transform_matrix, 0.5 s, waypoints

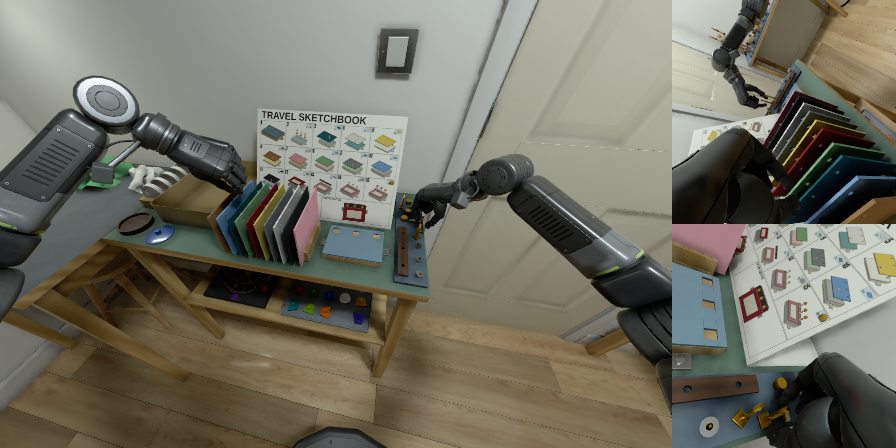R 640 -195 847, 4 3 -100, 74 67 5, 8, tips 15 30 125, 15 62 125, 6 44 75, -10 41 66, -21 39 59. L 578 267 976, 42 -6 -90, 14 99 0, 1, tips 15 -35 124, 16 -58 126, 6 -43 75, -10 -40 66, -22 -39 60. Base. Head 4 33. Camera 173 6 1259, 73 6 -68, 7 -100 -1
right matrix: -0.668 0.743 0.043 0.640 0.744 0.668 0.030 -0.195 -0.007 0.052 -0.999 0.847; gripper: 0.008; thumb: 0.015 0.030 0.125; index: 0.015 0.062 0.125; middle: 0.006 0.044 0.075; ring: -0.010 0.041 0.066; little: -0.021 0.039 0.059
left matrix: -0.895 0.141 0.423 0.578 0.127 0.990 -0.062 0.267 -0.427 -0.001 -0.904 0.976; gripper: 0.001; thumb: 0.015 -0.035 0.124; index: 0.016 -0.058 0.126; middle: 0.006 -0.043 0.075; ring: -0.010 -0.040 0.066; little: -0.022 -0.039 0.060
base: 0.000 0.000 0.000
head: 0.068 0.571

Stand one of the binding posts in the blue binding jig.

right matrix: -0.668 0.743 0.044 0.641 0.744 0.668 0.030 -0.195 -0.007 0.053 -0.999 0.846; gripper: 0.000; thumb: 0.015 0.036 0.125; index: 0.015 0.057 0.125; middle: 0.006 0.044 0.074
left matrix: -0.895 0.141 0.423 0.578 0.127 0.990 -0.061 0.267 -0.427 -0.001 -0.904 0.976; index: 0.016 -0.059 0.126; little: -0.021 -0.039 0.060
